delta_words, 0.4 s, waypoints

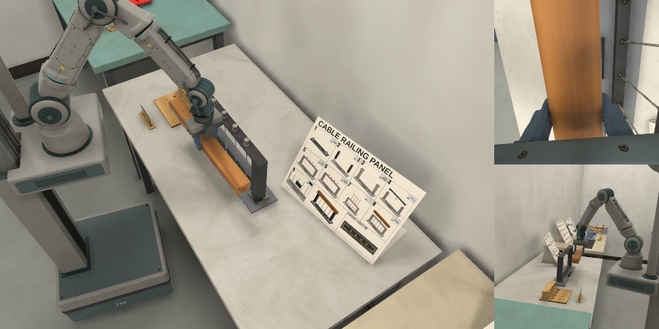R -138 1022 933, 0 100 1, 84 0 55, 52. Base. Camera 1220, 0 77 63, 100 0 0

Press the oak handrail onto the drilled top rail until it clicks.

R right 32 up 81 away 46 cw 2 close 13 B500500500
